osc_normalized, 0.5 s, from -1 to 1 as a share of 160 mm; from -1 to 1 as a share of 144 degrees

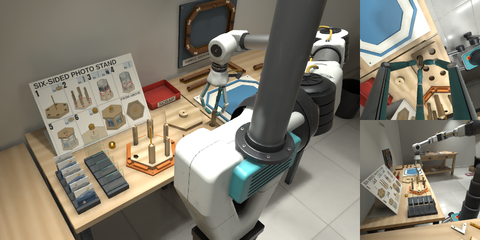R 498 -459 106, 0 0 -100, -47 88 0, 23, tips 0 -17 199, 16 9 199, -15 9 199. Camera -220 324 937, 59 -49 -64, -62 -78 3

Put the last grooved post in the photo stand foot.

[0.002, 0.000, -0.010, 0.000, 0.000, 0.000, 1.00, 0.000, 0.027, 0.001, -0.015, -0.009, 0.001, 0.029, -0.017, 0.000]
